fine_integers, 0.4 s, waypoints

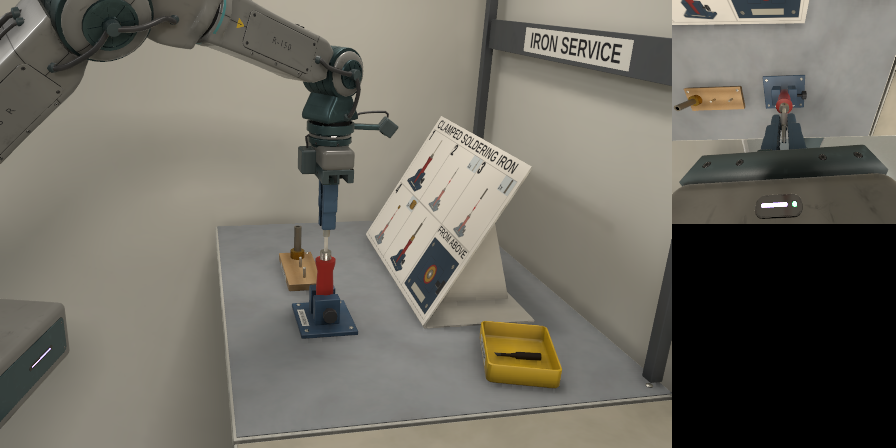R 549 317 174, -1 0 -100, 33 -94 0, 10. Camera 630 -629 504, -7 94 -33, 100 8 3
54883,31739,17368,-30935,-5250,103,983

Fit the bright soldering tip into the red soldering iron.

54879,31757,17357,-30932,-5246,105,3183
